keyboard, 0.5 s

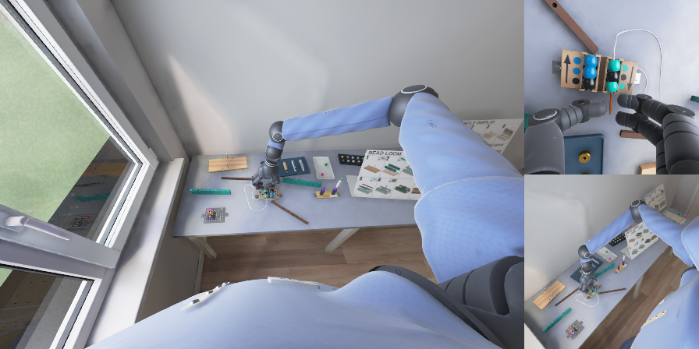R 10 818 544, -16 98 -8, -98 -17 -13, 14, tips 0 -19 158, 15 17 160, -15 17 160. Camera 845, 0 79 61, 100 0 0

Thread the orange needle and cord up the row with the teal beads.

> f2 k3 l1
